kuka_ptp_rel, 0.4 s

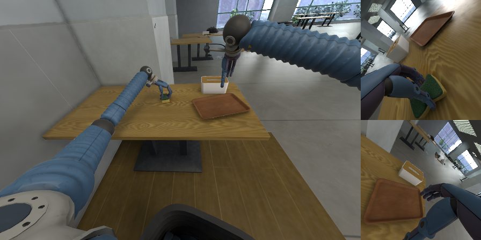R joints 105 20 -79 96 -119 92 -107, 779 76 267, 0 0 -100, 100 0 0, 116, tips 15 -27 139, 23 111 142, 6 111 142, -11 111 137. L joints 62 44 -27 67 80 -85 -51, 882 520 26, 1 0 -100, -55 84 -1, 45, tips 15 -10 144, 23 -71 143, 6 -69 142, -11 -67 138. Torso joints 235. Camera 143 38 533, 68 33 -66, 39 -92 -6

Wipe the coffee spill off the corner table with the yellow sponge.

R: PTP_REL {A1 -0.01, A2 -0.03, A3 0.00, A4 -0.06, A5 0.00, A6 -0.03, A7 -0.01}
L: PTP_REL {A1 -1.61, A2 2.16, A3 1.34, A4 0.89, A5 1.33, A6 -0.57, A7 -1.19}
L: GRIP(30.6)
L: SET_ring({ring_x 0.0, ring_y -1.4, ring_z 0.6})
